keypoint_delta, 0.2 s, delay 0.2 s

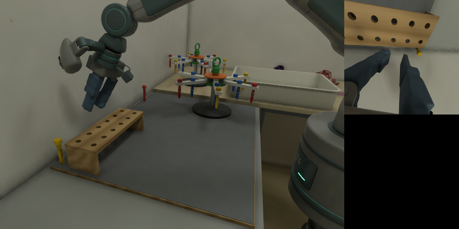R -231 242 586, -41 91 -4, -43 -23 -87, 28. Base. Camera 409, 1 41 91, 100 -3 0

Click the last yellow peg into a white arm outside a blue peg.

R438519423488494513486495513 B500500500
